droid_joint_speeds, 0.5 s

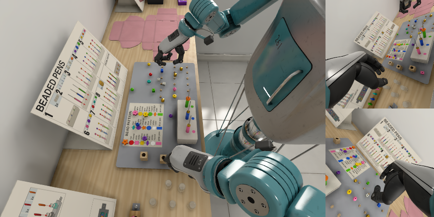R joints 29 22 -34 128 16 -100 34, 433 -124 171, 0 0 -100, 98 20 0, 13, tips 17 27 106, 17 67 108, 6 43 75. L joints 95 84 -102 133 66 -47 27, 392 280 212, 0 0 -100, -86 50 0, 20, tips 15 -29 125, 24 -64 125, 7 -65 126. Torso joints 359. Base. Camera 438 398 660, 2 -55 -84, -100 -3 -1

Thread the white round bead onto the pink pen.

[-0.26, -0.03, 0.07, -0.52, -0.48, 0.43, 0.37, 0.86, 0.000, 0.000, 0.000, 0.000, 0.000, 0.000, 0.000, 0.000, 0.000, 0.00, 0.00, 0.00, 0.00, 0.00, 0.00, 0.00, 0.79, 0.000, 0.000, 0.000, 0.000, 0.000, 0.000, 0.000, 0.000, 0.000, 0.000, 0.000, 0.000, 0.000]
